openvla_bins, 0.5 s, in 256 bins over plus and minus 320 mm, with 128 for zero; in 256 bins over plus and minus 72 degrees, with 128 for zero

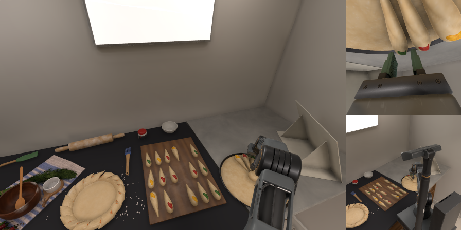R 479 235 914, 17 48 86, -93 -20 30, 34. Base. Camera 739, 0 -84 -54

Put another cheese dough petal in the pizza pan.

100 118 126 114 81 99 117 128 128 128
